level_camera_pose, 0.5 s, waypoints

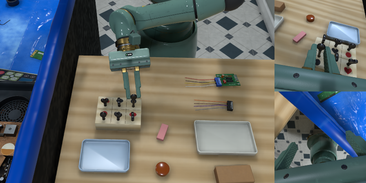R -182 517 825, 0 100 0, -82 0 57, 110. L 1 641 484, 12 53 -84, -99 7 -10, 17. Camera 721, 1 79 61, 100 -2 0
R455629456500600500418500557110 L500660371512553416401507490017

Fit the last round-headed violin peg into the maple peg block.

L500663371512553416401507490000
